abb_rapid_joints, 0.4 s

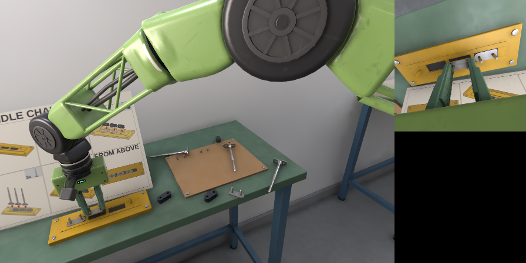R joints -17 63 57 0 61 49, 1072 304 851, 0 0 -100, 53 85 0, 30. Torso joints 621. Base. Camera 568 488 1299, 55 -69 -47, -81 -58 -8
MoveAbsJ [-16.8,62.6,56.8,-0.2,60.7,48.6], vmax, fine, tool0;
g_MoveTo 29.6;
Set_torso [620.6];
Set_base [0.0,0.0,0.0];

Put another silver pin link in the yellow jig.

MoveAbsJ [-16.7,62.6,57.0,-0.2,60.4,48.4], vmax, fine, tool0;
g_MoveTo 21.7;
Set_base [-0.1,-0.2,0.0];
